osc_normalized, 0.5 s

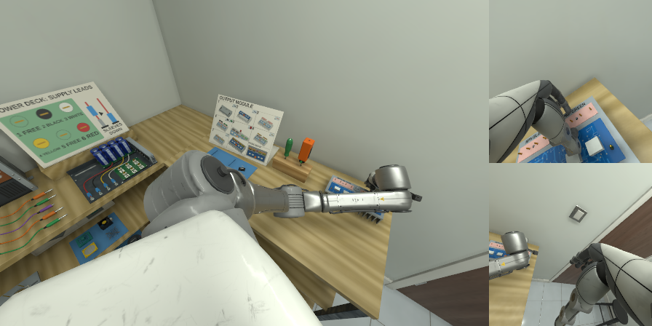R 560 -48 405, 0 0 -100, 100 0 0, 104, tips 9 -10 133, 25 112 135, 7 113 135, -11 113 131. L 773 188 55, 2 -2 -100, -90 -44 -1, 20, tips 15 -24 123, 18 -73 125, 7 -48 69, -11 -46 62. Base. Head 63 45. Camera 94 72 661, 32 63 -70, 89 -46 0

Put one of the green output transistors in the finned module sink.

[-0.002, 0.000, 0.001, 0.000, 0.000, 0.000, -1.00, 0.000, 0.000, 0.000, 0.000, 0.000, 0.000, 0.000, 0.000, 0.000, 0.000, 0.000, 0.000, -0.421, 0.222, 0.205, 0.011, -0.007, -0.340, 0.72, 0.009, -0.035, -0.004, 0.004, 0.003, -0.006, 0.000, 0.004, 0.058, 0.000, 0.010, 0.047, 0.000, 0.000, 0.000, 0.000, 0.000]
